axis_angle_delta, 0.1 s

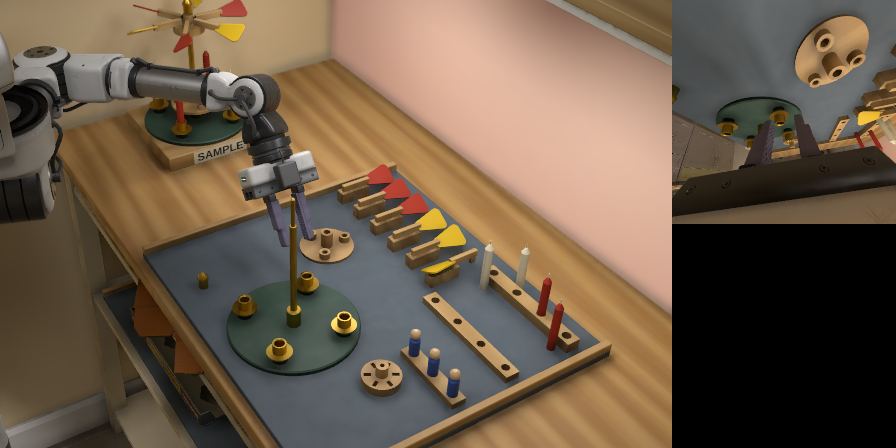R 630 -64 86, 0 -58 -82, 100 0 -1, 29. Base. Camera 69 -1061 973, 43 67 -60, 85 -52 2

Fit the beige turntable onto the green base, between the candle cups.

position: 4.5 2.1 0.0; rotation: -0.55 -0.08 0.83 12.7
base: 0.0 0.0 0.0
